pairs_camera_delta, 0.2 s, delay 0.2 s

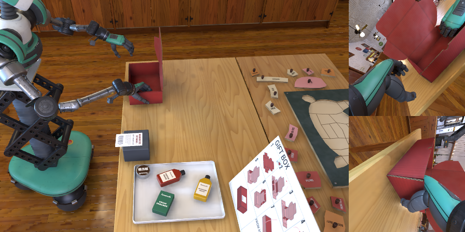R -139 -83 1700, 68 55 49, -6 -62 78, 10, tips 17 33 124, 21 59 125, 4 59 125, -13 59 121, -27 58 109. L -277 -345 1838, 32 63 70, -94 11 34, 61, tips 15 -7 125, 21 -87 125, 4 -80 125, -12 -87 122, -27 -89 109. Base. Camera 1892, -1 -75 -66

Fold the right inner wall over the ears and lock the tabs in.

R: position x=-8 y=-35 z=-31 rotation rx=+0.9 ry=-8.7 rz=+11.3 grip=+37 thumb thumb_x=-2 thumb_y=-20 thumb_z=+0 index index_x=+0 index_y=+21 index_z=+1 middle middle_x=+0 middle_y=+20 middle_z=+0 ring ring_x=+0 ring_y=+19 ring_z=+1 little little_x=-1 little_y=+23 little_z=+0 | L: position x=-72 y=-69 z=+26 rotation rx=+6.2 ry=+5.9 rz=+21.8 grip=+3 thumb thumb_x=+0 thumb_y=+0 thumb_z=+0 index index_x=+0 index_y=+0 index_z=+0 middle middle_x=+0 middle_y=-6 middle_z=+0 ring ring_x=+0 ring_y=+0 ring_z=+0 little little_x=+0 little_y=+0 little_z=+0 | base forward=+0 left=+0 turn_left=+0.0
